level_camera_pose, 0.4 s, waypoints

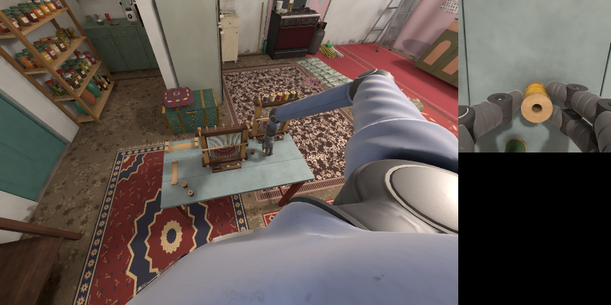R 278 961 711, 1 100 1, 20 1 -98, 23, tips 0 -24 176, 15 22 178, -15 21 178. Base. Head -23 53. Camera 996, 0 81 59, 100 0 0
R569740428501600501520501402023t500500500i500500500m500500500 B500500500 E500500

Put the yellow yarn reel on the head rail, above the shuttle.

R569739428501600501520501402008t500508497i500493498m500493498
